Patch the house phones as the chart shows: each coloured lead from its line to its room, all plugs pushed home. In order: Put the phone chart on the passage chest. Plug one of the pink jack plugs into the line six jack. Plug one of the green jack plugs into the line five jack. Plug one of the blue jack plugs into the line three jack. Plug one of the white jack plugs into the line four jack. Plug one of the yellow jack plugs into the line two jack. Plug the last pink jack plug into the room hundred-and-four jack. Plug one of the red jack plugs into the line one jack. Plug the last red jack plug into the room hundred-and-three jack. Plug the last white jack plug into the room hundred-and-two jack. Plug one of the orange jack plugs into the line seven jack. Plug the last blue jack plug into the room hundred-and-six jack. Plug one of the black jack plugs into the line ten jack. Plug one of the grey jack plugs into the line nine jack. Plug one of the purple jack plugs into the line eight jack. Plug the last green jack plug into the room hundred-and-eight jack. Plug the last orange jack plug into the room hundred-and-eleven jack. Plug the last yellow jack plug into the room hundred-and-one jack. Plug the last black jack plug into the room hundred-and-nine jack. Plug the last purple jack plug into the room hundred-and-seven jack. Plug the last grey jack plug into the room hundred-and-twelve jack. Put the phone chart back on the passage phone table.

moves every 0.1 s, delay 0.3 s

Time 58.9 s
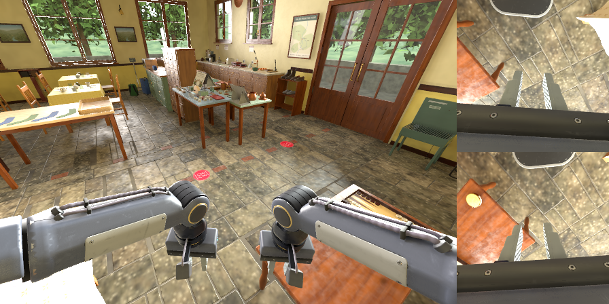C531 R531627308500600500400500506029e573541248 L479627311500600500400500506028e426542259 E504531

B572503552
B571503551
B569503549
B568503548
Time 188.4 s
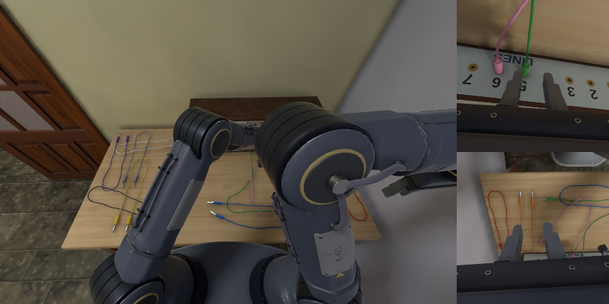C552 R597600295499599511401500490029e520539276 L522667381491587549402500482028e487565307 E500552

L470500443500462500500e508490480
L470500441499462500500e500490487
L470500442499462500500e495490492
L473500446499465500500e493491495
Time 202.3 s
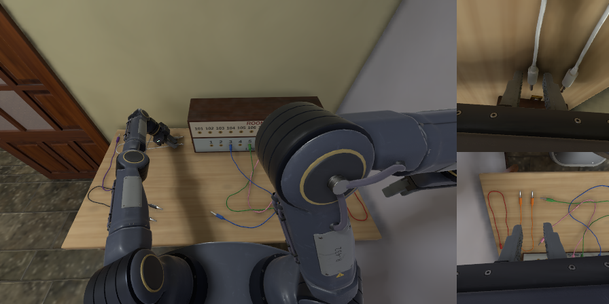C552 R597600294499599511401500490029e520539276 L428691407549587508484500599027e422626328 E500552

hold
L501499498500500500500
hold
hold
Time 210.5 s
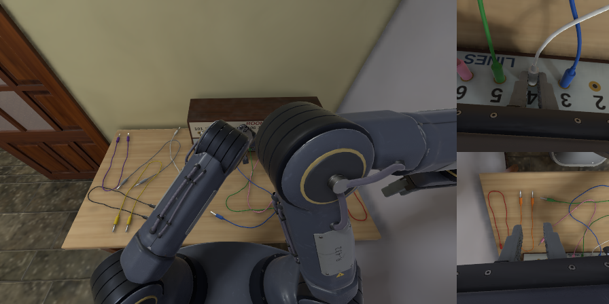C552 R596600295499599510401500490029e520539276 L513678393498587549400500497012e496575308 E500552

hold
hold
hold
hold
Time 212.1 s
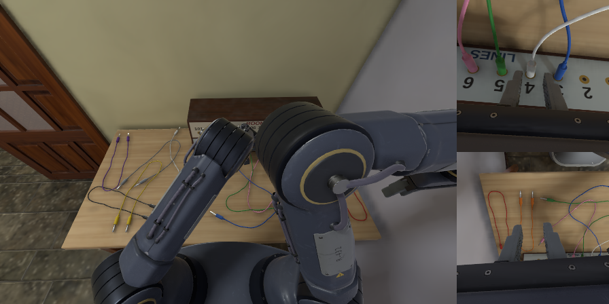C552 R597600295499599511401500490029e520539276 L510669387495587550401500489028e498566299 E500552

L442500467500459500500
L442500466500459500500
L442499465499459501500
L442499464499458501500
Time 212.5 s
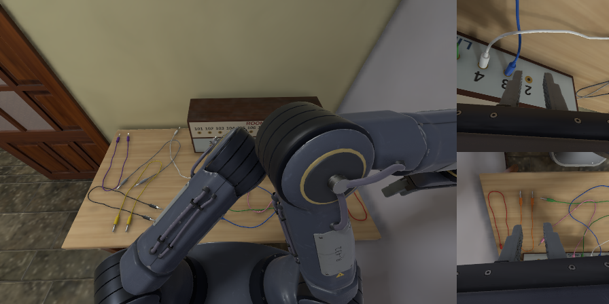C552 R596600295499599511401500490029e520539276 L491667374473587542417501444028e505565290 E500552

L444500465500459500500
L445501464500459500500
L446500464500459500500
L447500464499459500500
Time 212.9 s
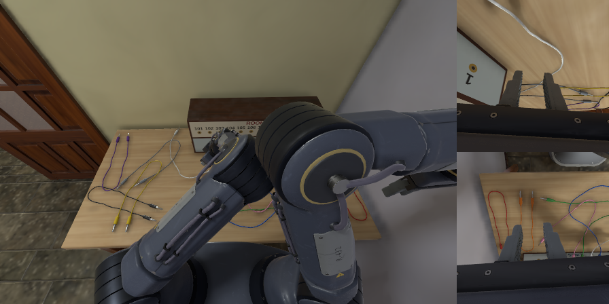C552 R596600295499599511401500490029e520539276 L467667360454587519462500408028e506566290 E500552

L447500464499459500500
L448500464500459500500
L449499465500460500500
L450499465500460500500
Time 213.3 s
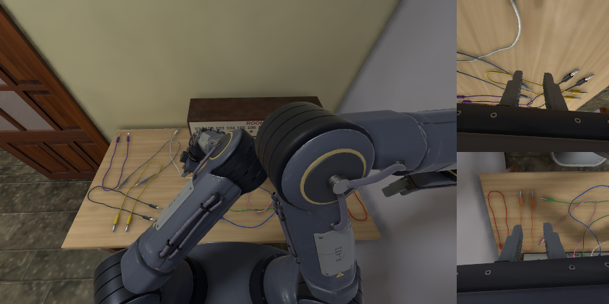C552 R596600295499599511401500490029e520539276 L446667346452587490520500402028e501568298 E500552

L450500465499459500500
L451500465499459500500
L453500467500460500500
L454499469500461501500
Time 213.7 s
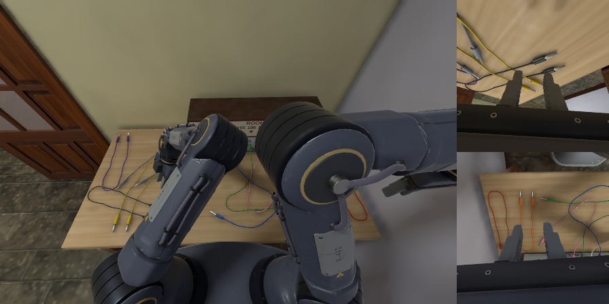C552 R597600295499599511401500490029e520539276 L428667333462587468565500424028e492568306 E500552

L458499472500465500500
L466499477500472500500
L477500484500480500500
L489499492500490501500
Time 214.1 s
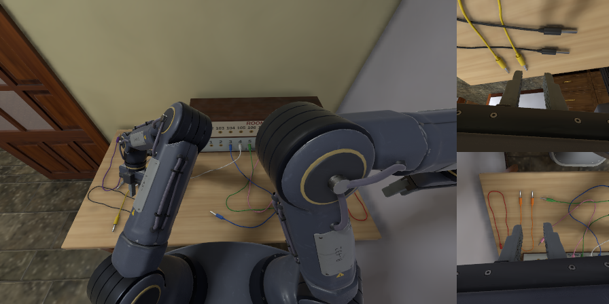C552 R597600295499599511401500490029e520539276 L406667318489587451598500478028e468572320 E500552

hold
L500499499500500500500
L500500499
hold
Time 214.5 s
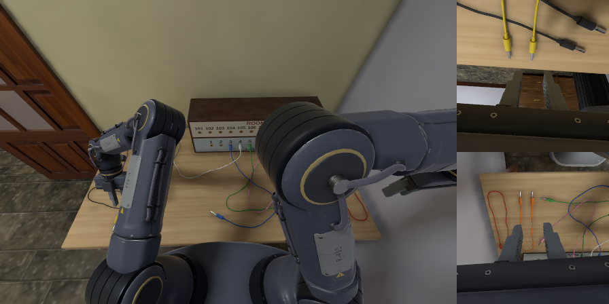C552 R597600295499599511401500490029e521539276 L398667313501587450600500502028e460573323 E500552

hold
hold
hold
L501500499
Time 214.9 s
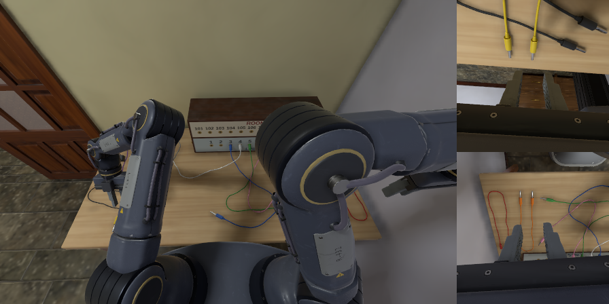C552 R597600295499599511401500490029e520539276 L398667313501587450600500502028e460573323 E500552

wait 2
L501499500
hold
L500505497
L500517491
L500528487
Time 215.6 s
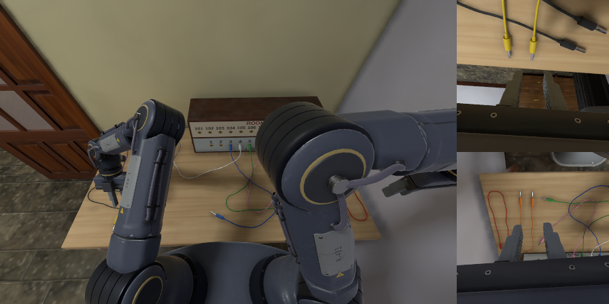C552 R597600295499599511401500490029e520539276 L398667313501587450600500502028e460573323 E500552

L500535485
L500535486e494523511
L501531490
L501525495
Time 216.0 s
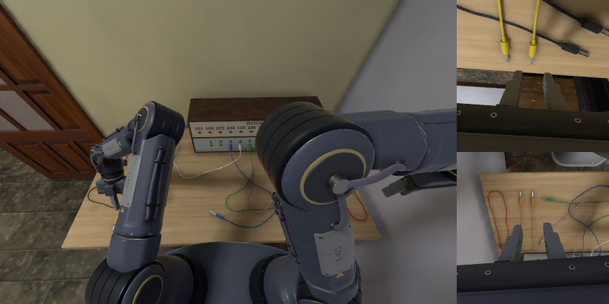C552 R597600295499599511401500490029e520539276 L398674310501587450600500502028e459576325 E500552

L500521498
L500515499
L500507499
hold
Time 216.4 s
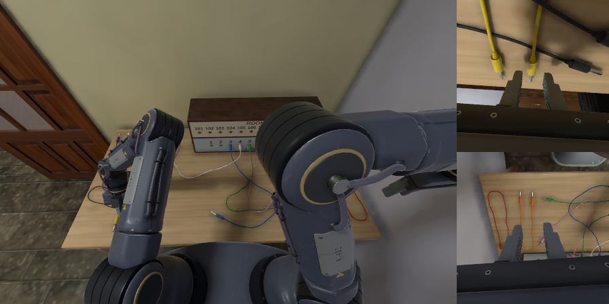C552 R597600295499599511401500490029e520539276 L398687306501586450600500502028e456584328 E500552

L500499500500499500500
L500499500500499500471
hold
hold
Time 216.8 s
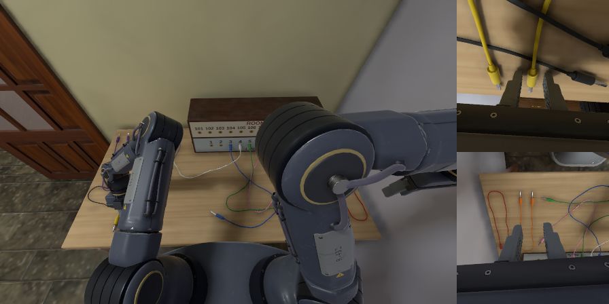C552 R597600295499599511401500490029e520539276 L398691306501587450600500502028e455587329 E500552

hold
hold
hold
hold
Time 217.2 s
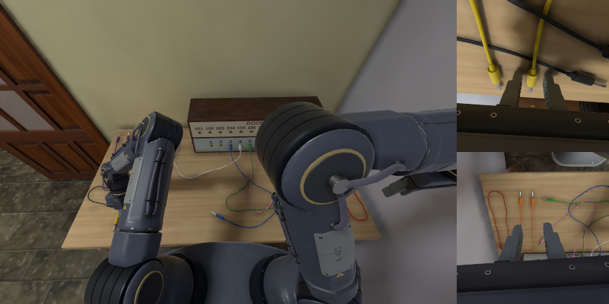C552 R597600295499599511401500490029e520539276 L398691306502587450600500503023e455587330 E500552

hold
Le496495499
Le488487496
Le481482494
Le479481493
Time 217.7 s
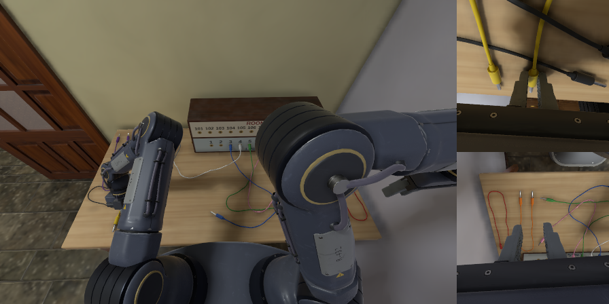C552 R597600295499599511401500490029e520539276 L398691306502587450600500503012e455587330 E500552

L500492499e483478491
L500478499
L504466501500504500500
L511460505500511500500
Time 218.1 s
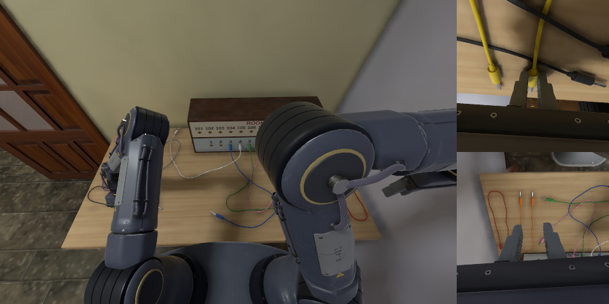C552 R597600295499599511401500490029e520539276 L398691306502587450600500503012e448581327 E500552

L520467513500521500500
L529481521500532501500
L535492526499539501500
L537497527499540500500
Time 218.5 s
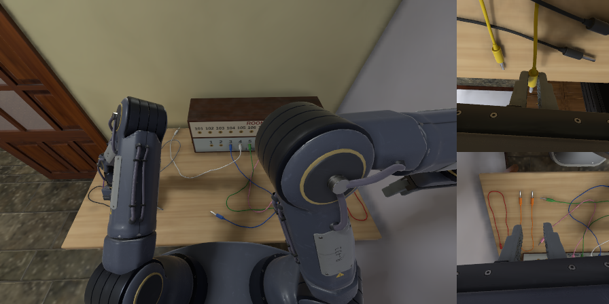C552 R597600295499599511401500490029e520539276 L402676309494587451599500488012e455567320 E500552

L538497528500540500500
L539497529501541500500
L539496529500540500500
L539497530500541499500
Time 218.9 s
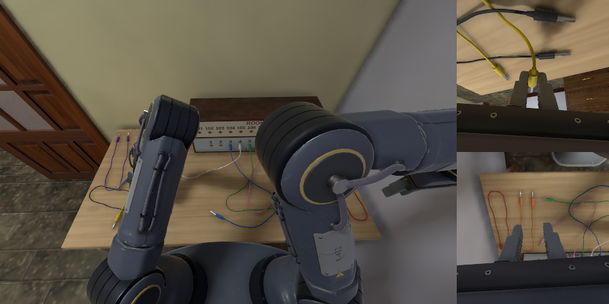C552 R597600295499599510401500490029e520539276 L417674321468586461577500436012e476563312 E500552

L540497531500541499500
L540497531501540500500
L541496531501541500500
L542496531500541500500
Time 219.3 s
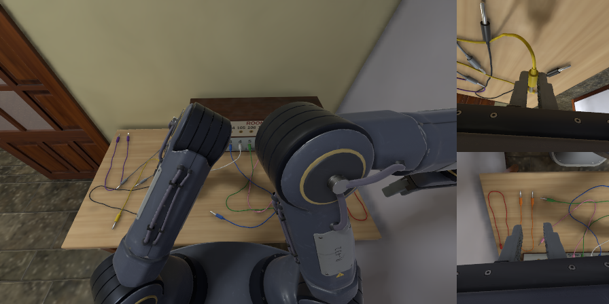C552 R597600295499599511401500490029e520539276 L433672333452587485530500404012e489560302 E500552

L543497531500541500500
L543497531500541500500
L544496530500541499500e497492493
L544496529500540499500e491491498
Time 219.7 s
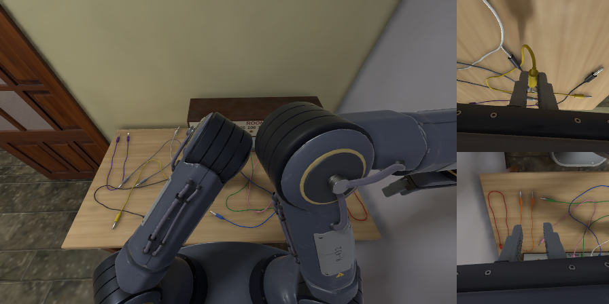C552 R597600295499599511401500490029e520539276 L448671345451586511479500402012e495559295 E500552

L545496530501541499500e489492502
L546497529501541500500
L546497528500540500500
L546497528500540499500
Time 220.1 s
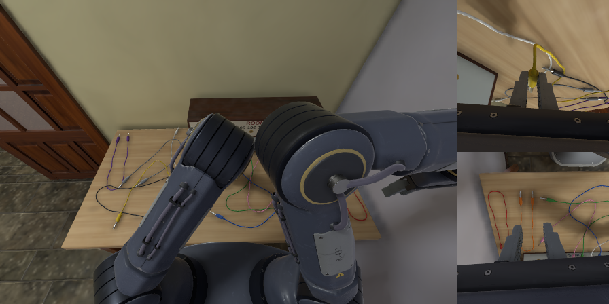C552 R597600295499599511401500490029e520539276 L466670358465587536428500431012e495556291 E500552

L537502527500533499500
L524510526500523499500
L513517524500513500500
L504520520
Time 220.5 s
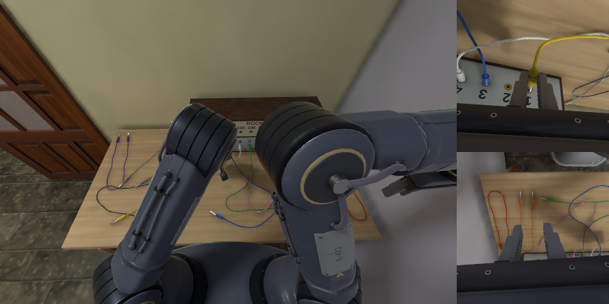C552 R597600295499599511401500490029e520539276 L487670371492587550401500485012e486555298 E500552

L501516514
L499508507
hold
hold
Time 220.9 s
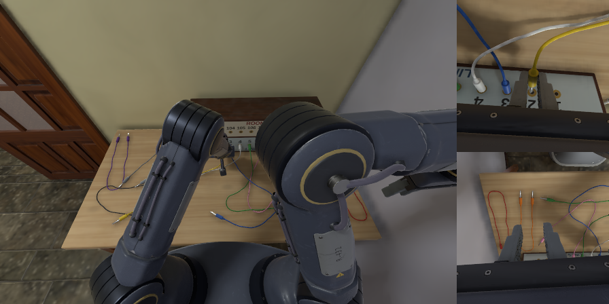C552 R597600295499599511401500490029e520539276 L490677379498587550400499497012e483560305 E500552

hold
hold
L499499499
L498499499
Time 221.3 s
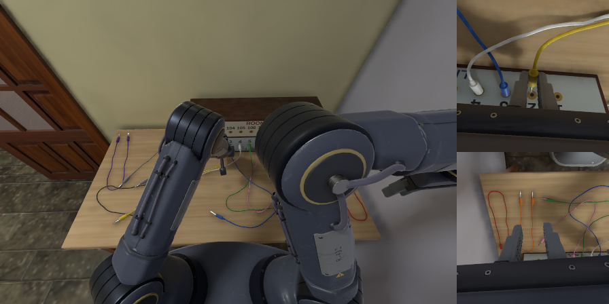C552 R597600295499599511401500490029e520539276 L490678381498587550400500497012e484562307 E500552

hold
hold
hold
hold
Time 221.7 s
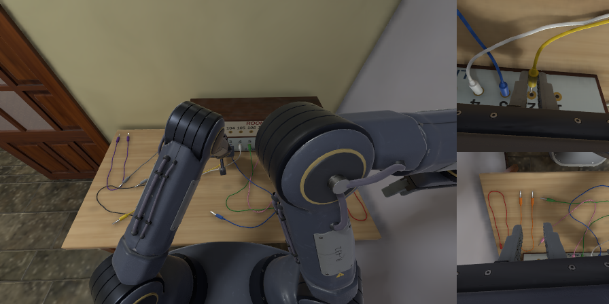C552 R597600295499599511401500490029e520539276 L490678381498587550400500496012e484562307 E500552

hold
L499499502
L498499505
L498499507
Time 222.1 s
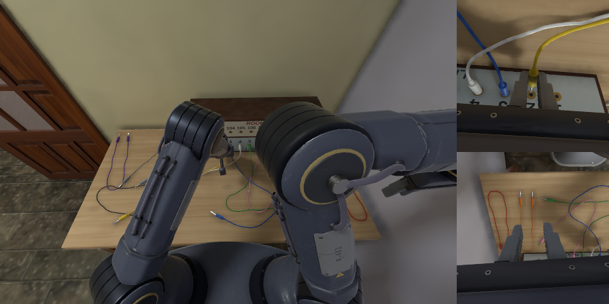C552 R597600295499599511401500490029e520539276 L490678381498587550400500496012e483562307 E500552

L499499507
L500499506
L500499505
L499499505
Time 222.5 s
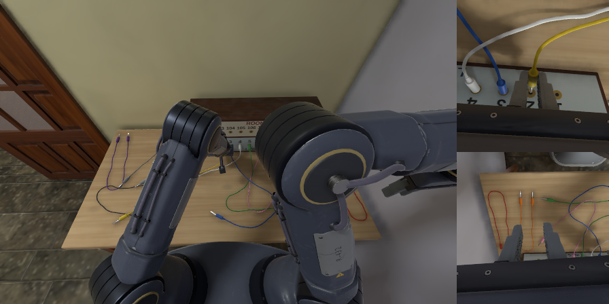C552 R597600295499599511401500490029e520539276 L490678383498587550400500496012e481563309 E500552

L499499504
hold
L500499500
hold
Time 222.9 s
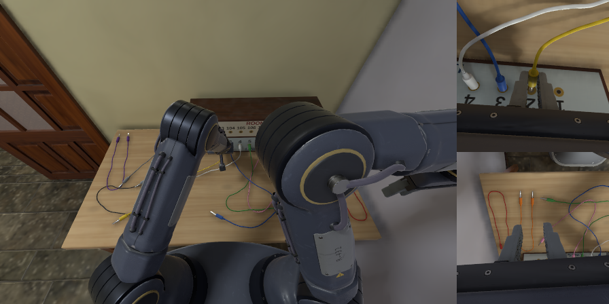C552 R597600295499599511401500490029e520539276 L489678386498587550400499497012e480564310 E500552

hold
L500499503
L499499507
L499499510
L499499512
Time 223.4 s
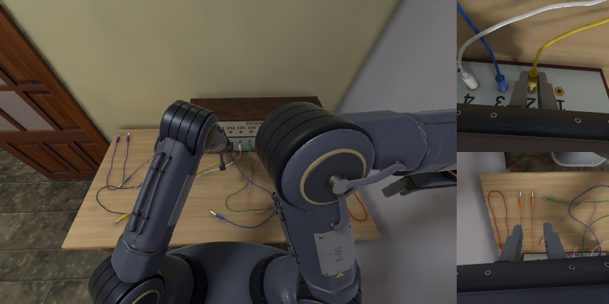C552 R597600295499599511401500490029e520539276 L489678386498587550400499496012e480564311 E500552

L499499512
L499498514
L499498516
L499498513
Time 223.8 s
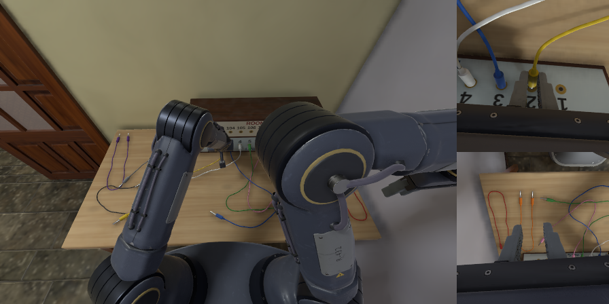C552 R597600295499599511401500490029e520539276 L489678389497587549400499496012e477565313 E500552

L499498510
L499498512
hold
hold
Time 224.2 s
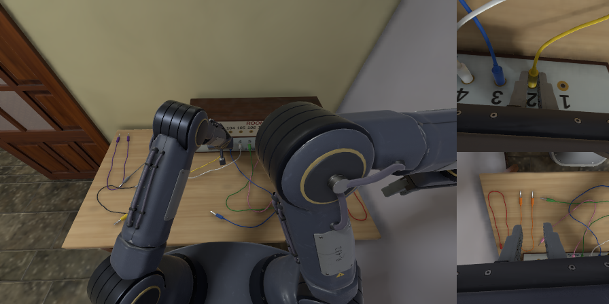C552 R597600295499599511401500490029e520539277 L489678392498588548400499496012e475567316 E500552

L499497512
hold
hold
hold
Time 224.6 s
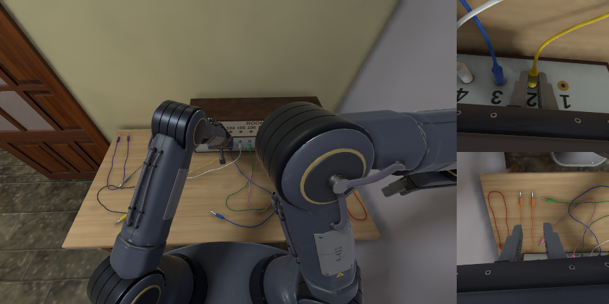C552 R597600295499599511401500490029e520539277 L489678392498588547400499496012e474567317 E500552

L500498507
L500498503
L500498500
L500498499502500499516
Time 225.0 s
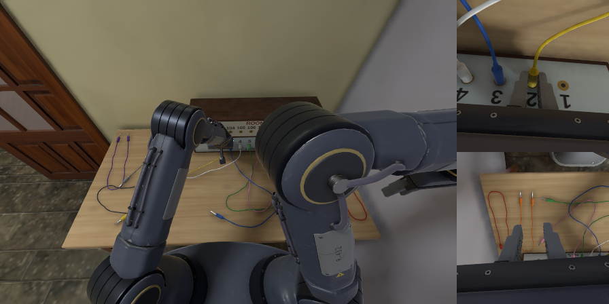C552 R597600295499599511401500490029e520539277 L489678392498588548400499496012e474567316 E500552

hold
L500498499
hold
hold
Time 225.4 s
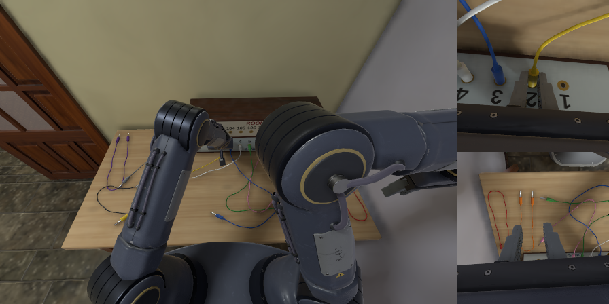C552 R597600295499599510401500490029e520539276 L489678391498587549400500496012e476566314 E500552

hold
hold
hold
hold
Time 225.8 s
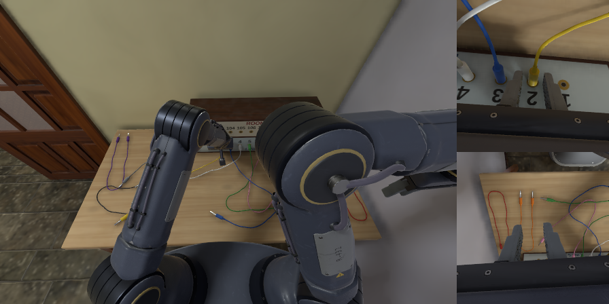C552 R597600295499599511401500490029e520539276 L489677392498587550400500496028e476566314 E500552

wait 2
R500501500
R501503504501499499500
R503506508502498499500
R505509513503497499500
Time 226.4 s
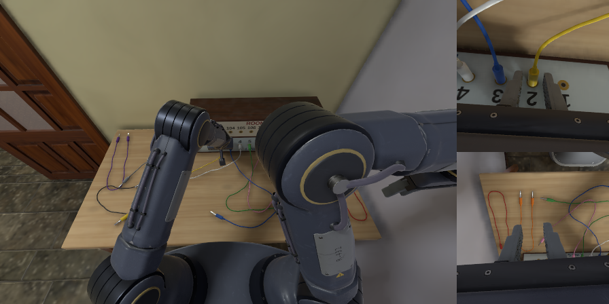C552 R597600295499599511401500490029e520539276 L489677392498587550400500496028e476566314 E500552

R507512517504496499500
R507515522506496499500
R507518525507495499500
R507520529508495498500
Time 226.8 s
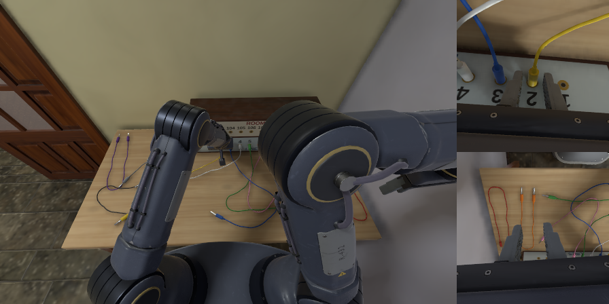C552 R598603298499599513401501487029e522538276 L489677392498587550400500496028e476566314 E500552

R507522534509495498500e515499506
R506523536510496498500
R505524538512497498500
R503524540513498498500
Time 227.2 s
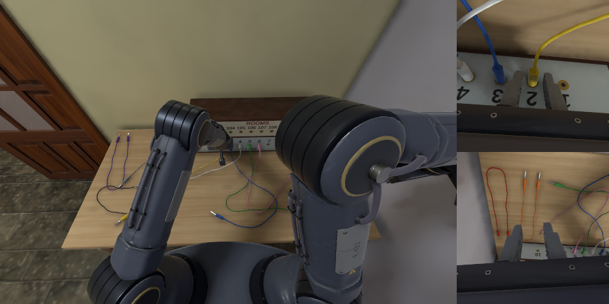C552 R601611311500597523402505480029e528537278 L489677392498587550400500496028e476566314 E500552

R501523540513500498500
R499522540513501499500
R497521538513503499500e526496498
R496519537513505499500e528495495
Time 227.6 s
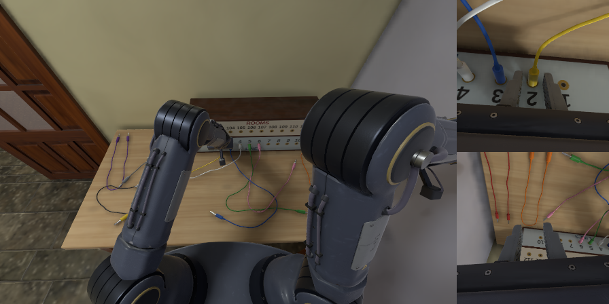C552 R603620325500593536403509477029e535535279 L489677391498587550400500496028e476566314 E500552

R495516533513507499500e526496494
R494514529512508499500e526498494
R492512523510510500500e526498492
R491510518508511500500e526498491
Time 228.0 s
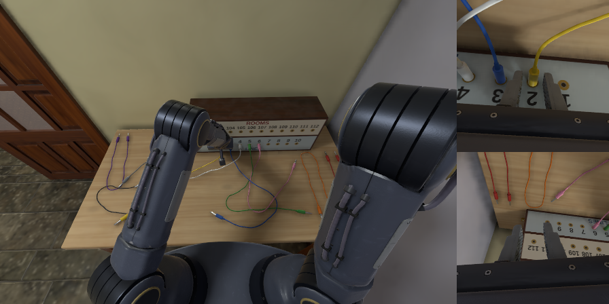C552 R602630343504584553402514484029e548534278 L489677391498587550400500496028e476566314 E500552

R491508514506513500500e526499490
R492507509503513501500e524500491
R492505505501513501500e521501493
R494505503500512501500e518502496
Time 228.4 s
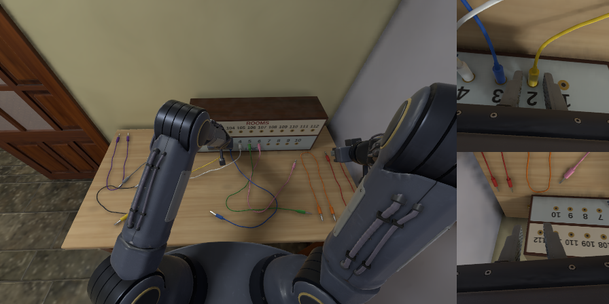C552 R600635352511577562401515498029e555533276 L489677391498587550400500496028e476566314 E500552

R494505502498512501500e516503499
R496505501496511501500e514504502
R496505500495510501500e513504504
R495507499495509502500e512505506
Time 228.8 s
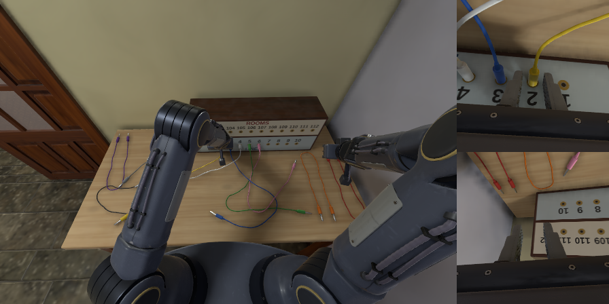C552 R597638355521576561402514517029e565533272 L489677391498587550400500496028e476566314 E500552

R493507499494509504500e512505507
R491507498493508505500e512506507
R489507497493507505500e512506506
R488507495493506506500e511505505
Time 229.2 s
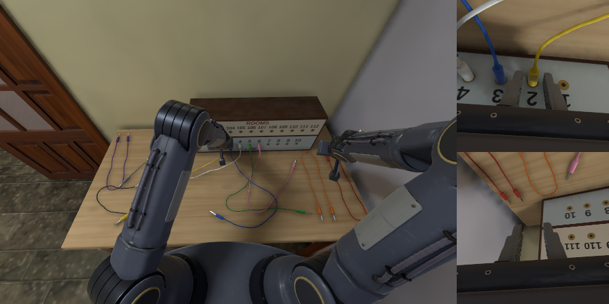C552 R595641356529581551406513532029e571535274 L489677391498587550400500496028e476566314 E500552

R486505494493506506500e511505504
R485504494493505507500e510505503
R484503494494504507500e510505503
R485502494494503507500e509504502
